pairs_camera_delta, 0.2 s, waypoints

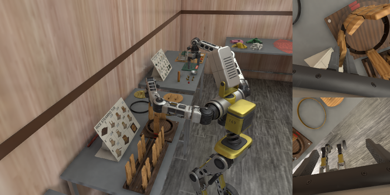R 410 -274 1886, 4 87 50, 76 -35 54, 110. L 38 55 1765, 4 87 49, 52 40 -76, 10. Base. Camera 1117, -4 -87 -50

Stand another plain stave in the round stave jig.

L: position x=+17 y=+0 z=+6 rotation rx=-0.2 ry=-0.5 rz=-0.1 grip=-10
